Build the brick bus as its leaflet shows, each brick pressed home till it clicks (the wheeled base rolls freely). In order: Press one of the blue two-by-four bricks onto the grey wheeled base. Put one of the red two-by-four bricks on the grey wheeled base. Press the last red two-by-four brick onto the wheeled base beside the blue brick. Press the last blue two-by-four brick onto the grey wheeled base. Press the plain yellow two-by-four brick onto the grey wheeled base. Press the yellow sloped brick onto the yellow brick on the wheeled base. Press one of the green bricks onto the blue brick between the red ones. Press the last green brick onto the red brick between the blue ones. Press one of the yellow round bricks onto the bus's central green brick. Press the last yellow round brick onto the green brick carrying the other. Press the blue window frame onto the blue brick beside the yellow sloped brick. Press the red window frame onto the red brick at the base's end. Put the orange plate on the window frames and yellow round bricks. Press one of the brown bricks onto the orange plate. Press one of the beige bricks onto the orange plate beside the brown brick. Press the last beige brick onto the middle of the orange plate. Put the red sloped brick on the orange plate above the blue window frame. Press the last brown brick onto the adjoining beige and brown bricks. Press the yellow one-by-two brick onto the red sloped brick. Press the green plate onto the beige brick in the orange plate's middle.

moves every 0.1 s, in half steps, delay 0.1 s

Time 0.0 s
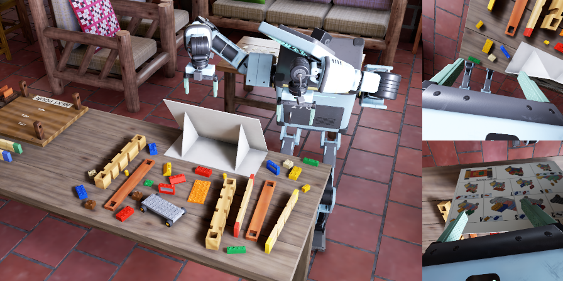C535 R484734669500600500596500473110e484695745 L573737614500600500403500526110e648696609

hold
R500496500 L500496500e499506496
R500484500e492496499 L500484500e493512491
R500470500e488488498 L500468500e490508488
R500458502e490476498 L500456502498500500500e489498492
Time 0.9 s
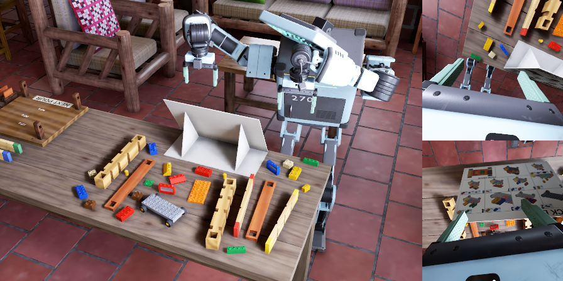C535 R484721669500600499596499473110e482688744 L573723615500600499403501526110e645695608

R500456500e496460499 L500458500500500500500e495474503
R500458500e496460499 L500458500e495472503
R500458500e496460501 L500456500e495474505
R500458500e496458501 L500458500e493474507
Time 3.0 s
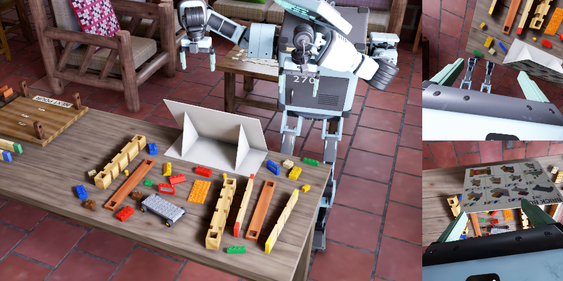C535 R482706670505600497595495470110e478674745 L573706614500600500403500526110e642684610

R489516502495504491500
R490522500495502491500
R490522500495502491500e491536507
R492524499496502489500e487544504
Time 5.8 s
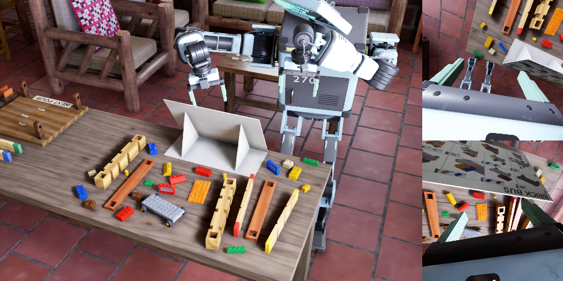C535 R493727638520598498598480501110e468692712 L573706614500600500403500526110e642684610

R493484491502498513500e508466487
R493488493502498513500e510464490
R491484492500500512500e509468493
R490484496500500512500e507476495
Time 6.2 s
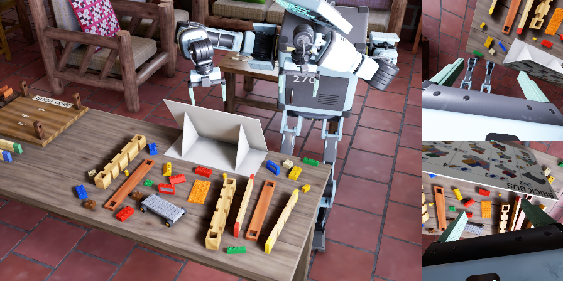C535 R492724636510599499599490502110e470685709 L573706614500600500403500526110e642684610

R490486498500500510500e507478495
R490490498501500508500e507480497
R492492499501500508500e507482497
R494492499501500506500e507484497
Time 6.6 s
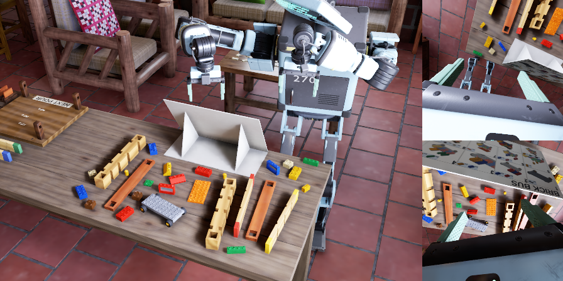C535 R490721635503600500600497502110e471680709 L573706614500600500403500526110e642684610

R496492499501502504500e504488499
R496494499e502494500
R498498500500500502500
hold
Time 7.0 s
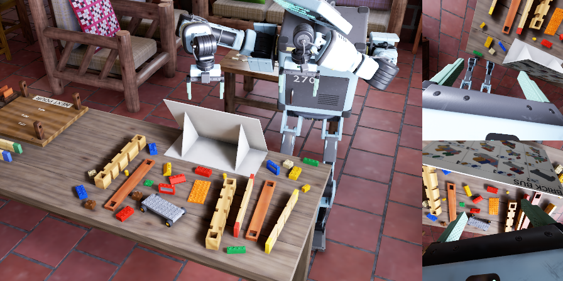C535 R489720635500600500600500501110e472677708 L573706614500600500403500526110e642684610

hold
R500500500500500500472 L502500500
R500500500500496500500 L517504497e521496494
R500504500500490498500 L536508494e549488488
R500508498501482496500e495518495 L563514490e578474485
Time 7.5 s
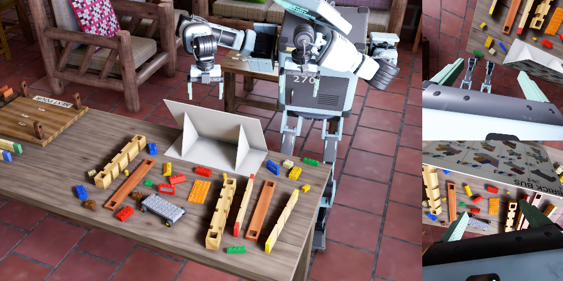C535 R489720635500600500600500502104e472678708 L573706614500600500403500526110e644684610

R500510498503476496500e491530492 L583518490e602464485
R500516498503470496500e493528493 L600526487e617466490
R500514498501466496500 L606522486e621466502
R500518500501464496500 L610526486e617490504
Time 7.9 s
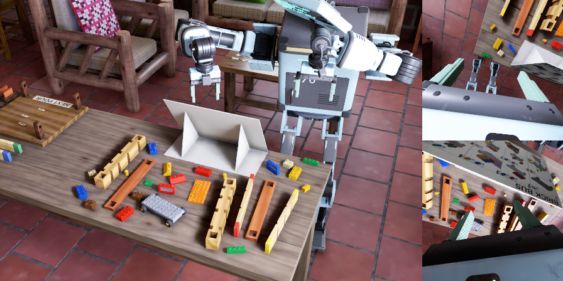C535 R488722635502600501598497520082e471682707 L590710612500600500403500526110e664677607

R500516498501464494500 L610524486e611512505
R500516498501464494500 L608528484
R498518498501464494500 L608528484
R498516498501464494500 L608526486
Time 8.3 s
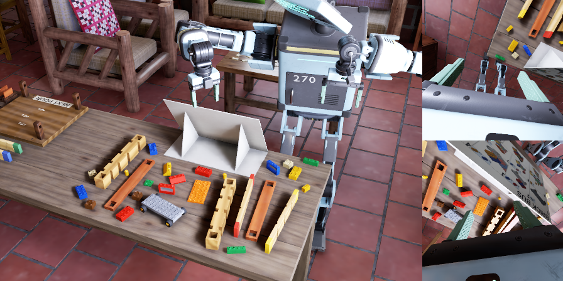C535 R489726635506600502589494545082e470684707 L614716609500600500403500526110e689679608

R498514498501464496500 L610526486
R500516500499464496500 L610526484
R500516500499464494500 L608526484e599526549
R498516498499468494500 L608524486
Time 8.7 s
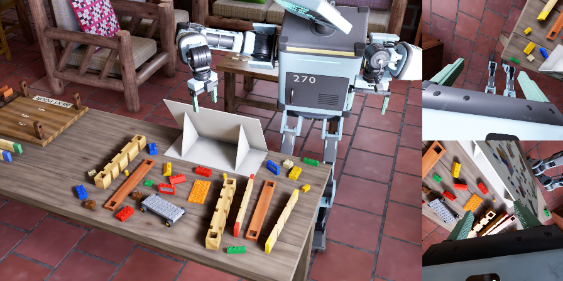C535 R488729634509600503574491567082e470686706 L637722606500600500403500526110e711687614

R498512498499472496500 L606524486
R500508500498480498500 L600524485
R500506500500488498500 L591522487
L570516492
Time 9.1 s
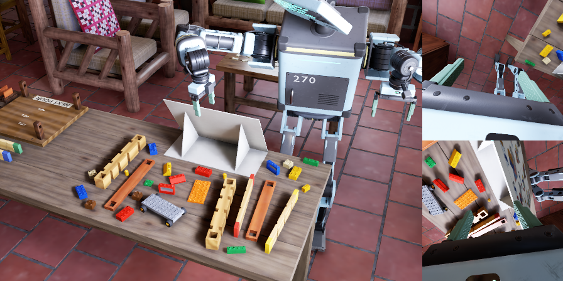C535 R488732634511599504558490581082e469687706 L660727602500600500403500526110e730693627

R500500500500498500500 L548512494
L523506496
hold
hold
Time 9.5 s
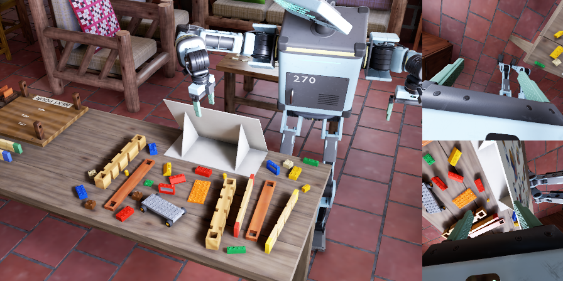C535 R488732634512599505556490583082e469688706 L671730601500600501403500526110e737697634

L500500500
hold
B500497499
B501492496
B502486494
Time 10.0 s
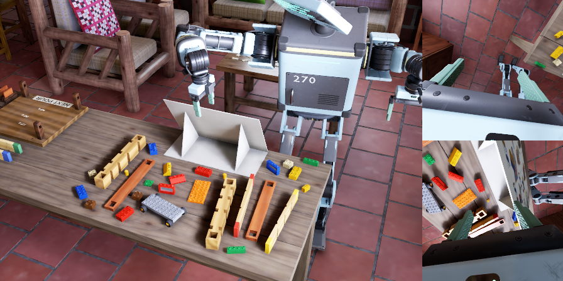C535 R488732634512599505556490582082e469688706 L671730601500600501403500526110e737697634

B502481491
R496502499 B502476489
B503471487
B503468486
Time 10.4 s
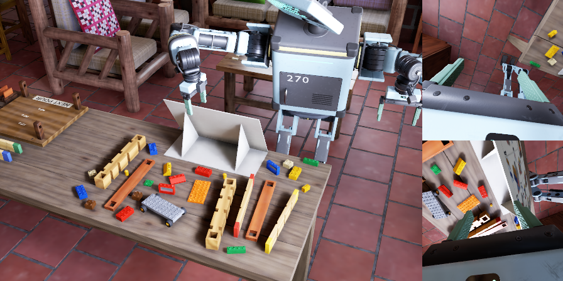C535 R478732638512599504558490581082e461688711 L661730601500600501404500528110e727697632

B503466484
B503464484
B504463483
B504464484
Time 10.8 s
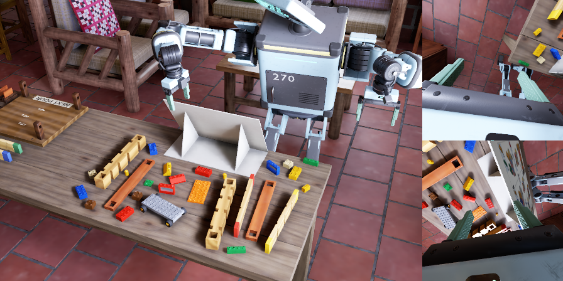C535 R461732647512599504561490578082e447688721 L641730601500600501406500533110e709697630

B503465484
B503467485
B503470486
B503473488
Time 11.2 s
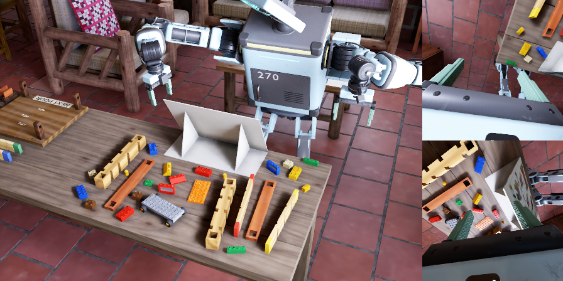C535 R442732657512599503565490575082e432688731 L620730603500600501407500537110e690697628

B502478490
B502483492
B501488494
hold
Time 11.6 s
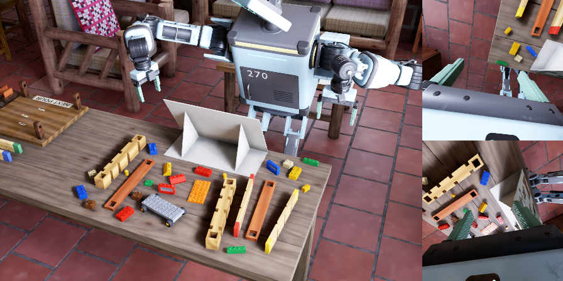C535 R431732665512599503567490573082e423688739 L607730605500600500408500540110e677697627

hold
hold
hold
hold
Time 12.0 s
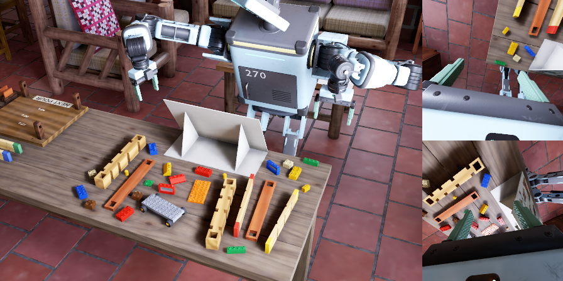C535 R430732666512599503568490573082e422688740 L605730605500600500409500541110e675697627

hold
hold
hold
R500508500500496500500
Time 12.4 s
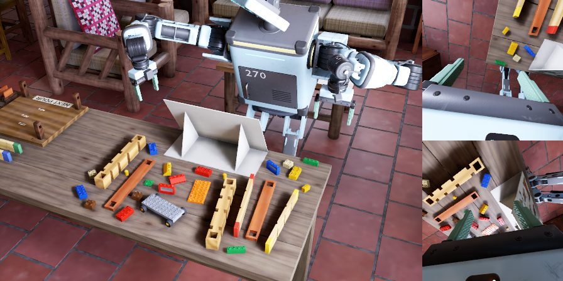C535 R429732666512599503568490573082e422688740 L605730605500600500409500541110e675697627

R500520500500490498500
R498538500499484496500
R498552500497476495500
R498566500497470495500
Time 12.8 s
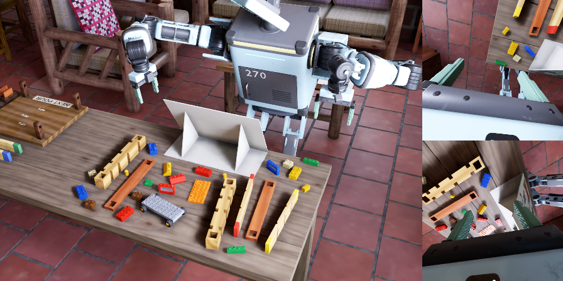C535 R429736666513599503563489577082e422689740 L605730605500600500409500541110e675697627

R500576500497466495500
R498580500495464493500
R498578500495462493500e497518493
R498578500495464493500e499512494
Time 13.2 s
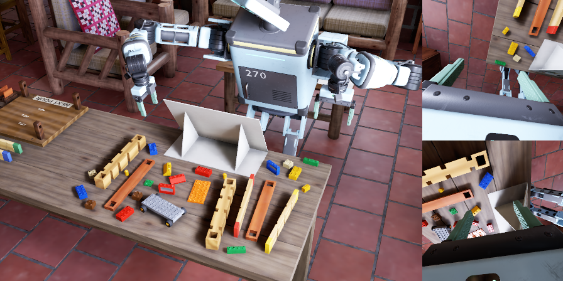C535 R429752665516599503542490590082e421695740 L605730605500600500409500541110e675697627

R500578498495464495500
R498580500495464495500
R498580500493464493500
R498576498493464493500
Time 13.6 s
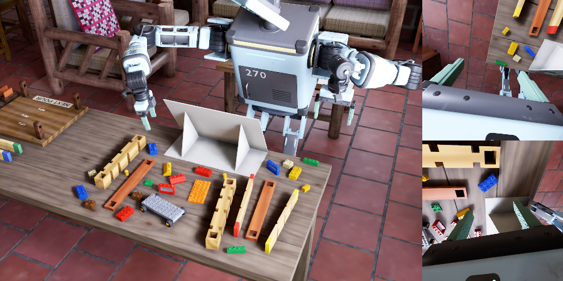C535 R429769665519598504516492598082e420699737 L605730605500600500409500541110e675696627

R498576498493466493500
R500570500493468495500
R500560500495472495500e501516482
R498542500496480497500
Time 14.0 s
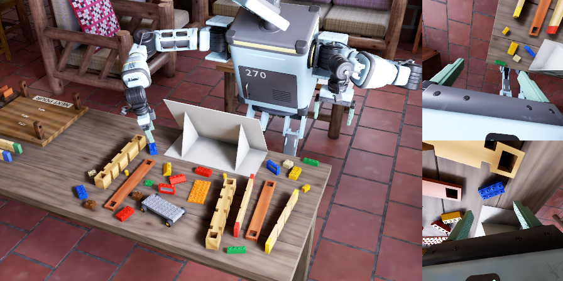C535 R428783665523597505493497600082e420704734 L605730605500600500409500541110e675696627

R500526500496488497500
R500514500
R500510500
hold
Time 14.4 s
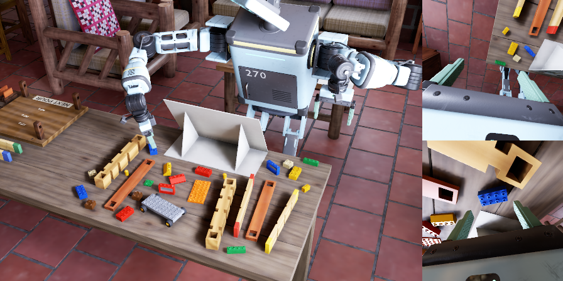C535 R428791665524597505480500598082e421706732 L605730605500600500409500541110e675697627

hold
hold
R498512502
R495524505502498500500
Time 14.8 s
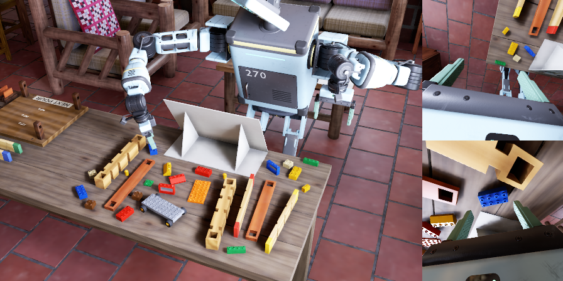C535 R428792665524597504480500598082e421707731 L605730605500600500409500541110e675697627

R495536505
R495538503
R498532502
R500522500
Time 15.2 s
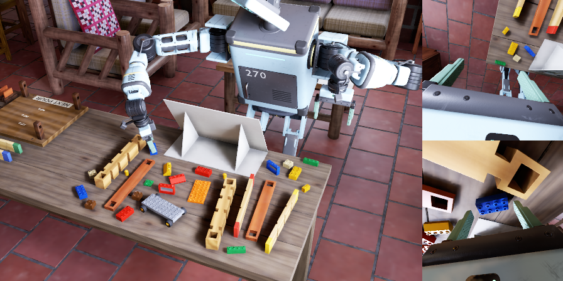C535 R427799666524597506479499598082e421709730 L605730605500600500409500541110e675697627

R502512500
R500504500
hold
R500500500500500500460
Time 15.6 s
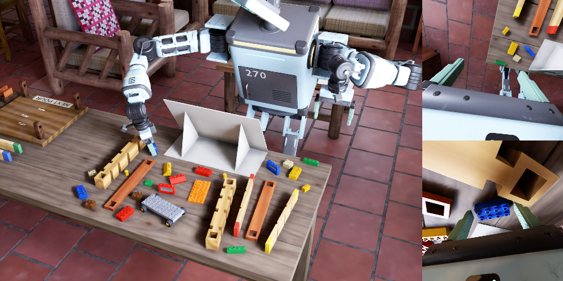C535 R427802666524597505480500598082e421711729 L605730605500600500409500541110e675697627

R500500500500500500460
R500500500500500500460
R500500500500500500460
R500498500500500500490
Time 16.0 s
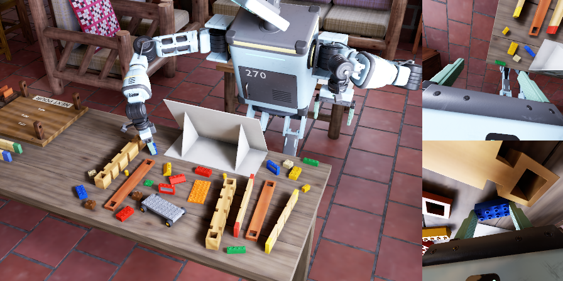C535 R427802666524597505480500598063e421711729 L605730605500600500409500541110e675697627

R500492500500500500490
R500480500500500500490
R500460500e498478512
R500440500e497472516
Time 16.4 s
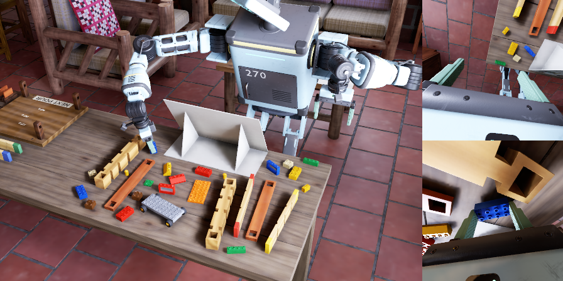C535 R427799666524597505479500598063e421710729 L605730605500600500409500541110e675697627

R498426500e497474520
R500426500e498474524
R500440500
R500458500
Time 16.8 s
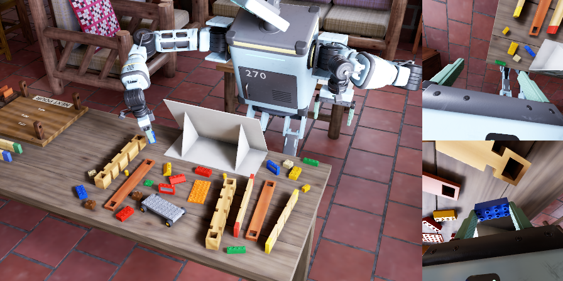C535 R427784666524597505479500598063e420704734 L605730605500600501409500541110e675697627

R500482502
R500494500500502500500
hold
hold
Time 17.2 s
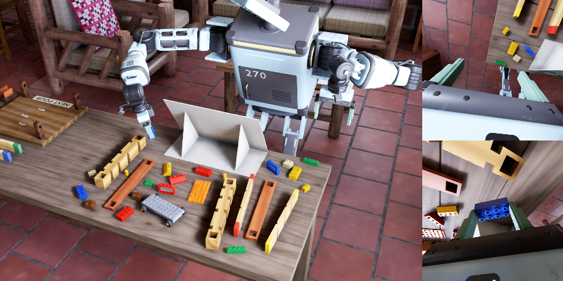C535 R427780666524597505480500598063e420703735 L605730605500600501409500541110e675697627

hold
B501498502
B503493507
B506488512
R496502499 B509483517
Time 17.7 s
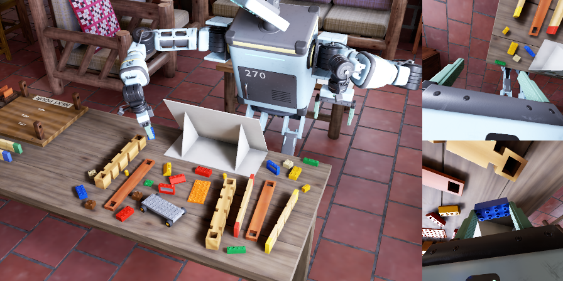C535 R426780664524597505479500598063e419703734 L605730605500600500408500539110e675697628

B511478521
B513474526
B515471529
B516468532
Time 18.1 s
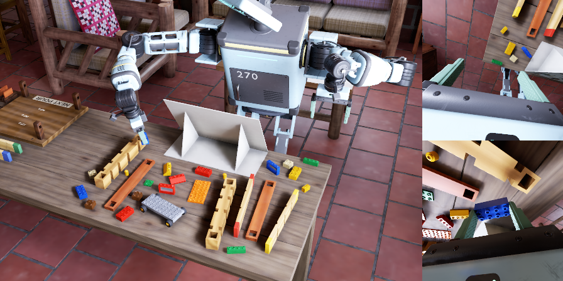C535 R419780654524597507472500596063e409703724 L602730608500600500406500533110e671697634

B517466534
B518464535
B519463536
B519463537
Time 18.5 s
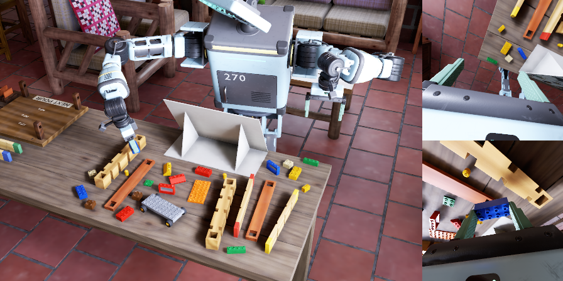C535 R411780638523597509463500593063e394703707 L597730611500600500403500523110e663697644

B519464536
B518465535
B517467533
B516469531
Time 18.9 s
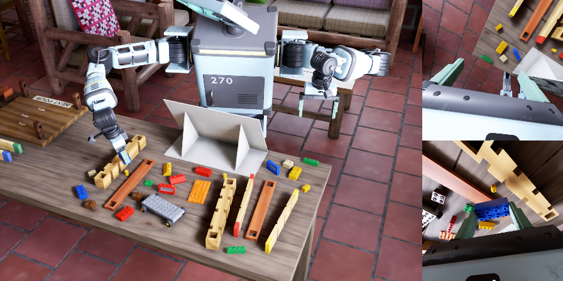C535 R404780621522597512453500588063e379703688 L592730613500600500401500513110e654697654

B514473527
B512476524
B510480520
B507485515
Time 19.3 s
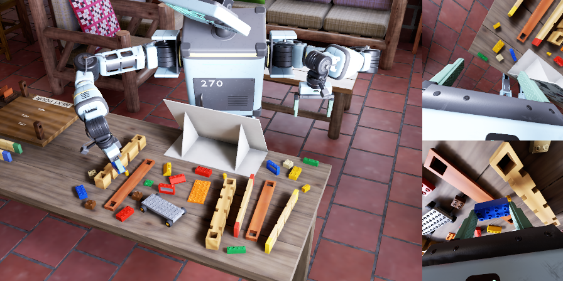C535 R400780607521597514446500584063e370703671 L588730615500600501400500505110e646697660

B505490510
B502495505
hold
hold
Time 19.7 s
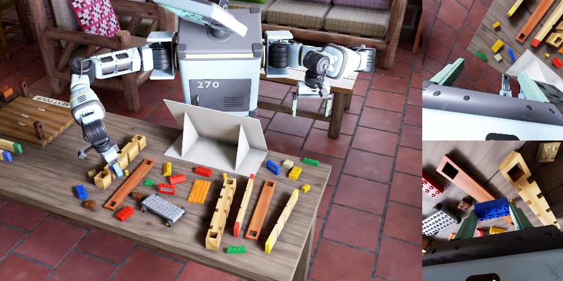C535 R399780603520597514444500583063e366703664 L587730615500600501400500502110e643697663

hold
hold
R500500498
R507500495500504500500
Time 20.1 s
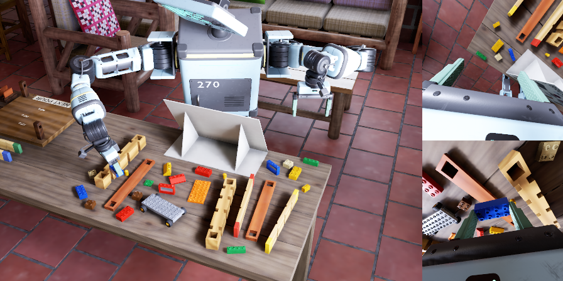C535 R399780603520597514444500583063e366703665 L587730615500600501400500502110e643697663

R514500490500510502500
R526502480500516502500
R538504470497524504500
R549504464497532504500
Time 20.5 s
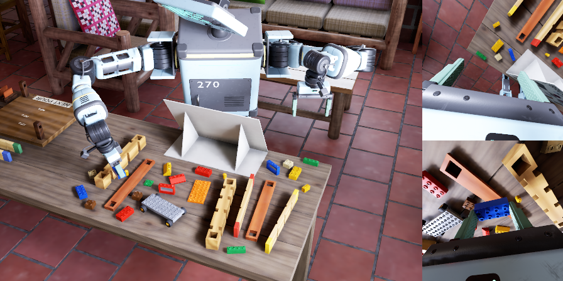C535 R403780600520597512452499588063e367703662 L587730615500600501400500502110e643697663

R554504458497536504500
R556504457498536502500
R556504457498536502500e529490458
R556504457498538502500
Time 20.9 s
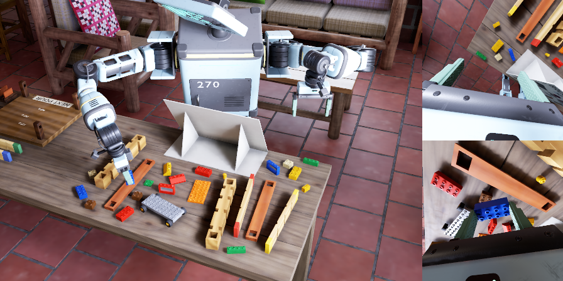C535 R414781591520598506476499597063e372703654 L587730615500600501400500502110e643697663

R556502455498538502500
R556504457498538502500
R556502457498538500500
R556504457496538497500
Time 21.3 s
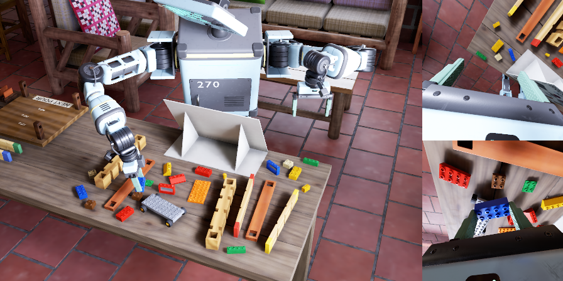C535 R426782582520598499504500600063e379701645 L587730615500600501400500502110e643697663

R556504457496538497500e541494460
R556504457498538498500e543492463
R556502457498536498500
R556506457498536498500
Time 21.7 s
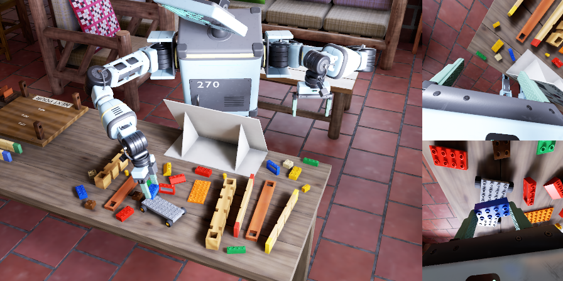C535 R438783572520598493532500595063e388701637 L587730615500600501400500502110e643697663

R554506458496536497500
R549510464497534495500
R542510469497528495500
R528510478498520498500
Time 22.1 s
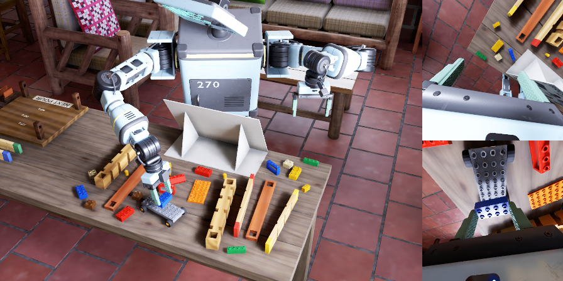C535 R449785564520597487555500584063e397702630 L587730615500600501400500502110e643697663

R516508487500512498500
R507508493500506498500
R502506498
hold
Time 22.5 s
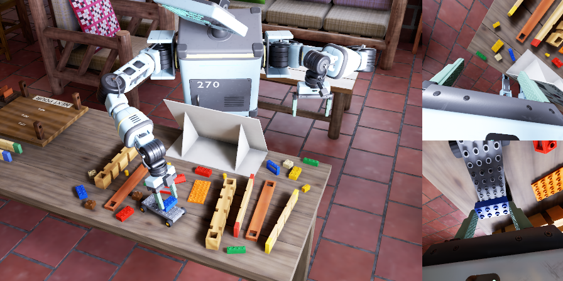C535 R452787561520597485561500579063e401704627 L587730615500600501400500502110e643697663

hold
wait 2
R500498498500502502500
R500496498
hold
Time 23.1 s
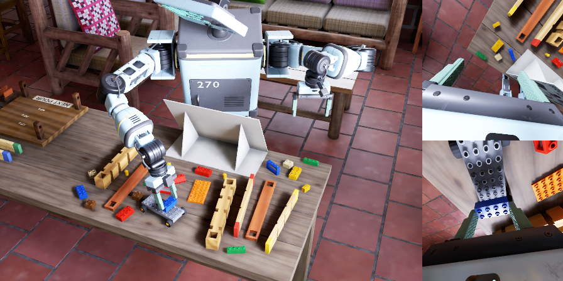C535 R452787561519597485562500579063e401704627 L587730615500600501400500502110e643697663

R500500500
R500504500
hold
hold
